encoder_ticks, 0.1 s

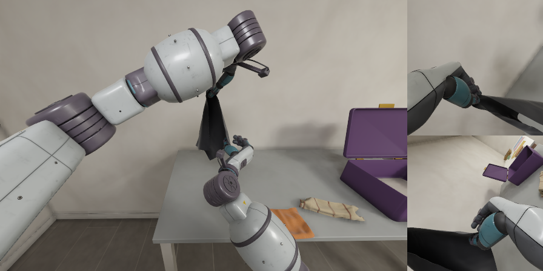R joints 60 17 -36 119 -47 -80 145, 804 -120 1114, 97 20 9, 20 -98 0, 18, tips 21 39 153, 30 77 154, 6 77 155. L joints 127 12 -67 87 30 -105 36, 857 -36 1305, 35 47 -81, -94 17 -30, 0, tips 20 -50 154, 33 -63 155, 6 -62 154. Torso joints 403. Base. Head 0 24. Camera 239 0 1389, 91 0 -41, 0 -100 0
2733,2245,1634,3402,1515,1143,3697,18,21,39,153,30,77,154,6,77,155,3491,2188,1281,3035,2392,850,2454,0,20,-50,154,33,-63,155,6,-62,154,403,0,0,2048,2048,2322

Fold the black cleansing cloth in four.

2728,2258,1641,3416,1543,1156,3691,18,21,39,153,30,77,154,6,77,155,3492,2187,1281,3034,2392,850,2454,0,24,-78,142,28,-44,147,7,-53,150,403,0,0,2048,2048,2322
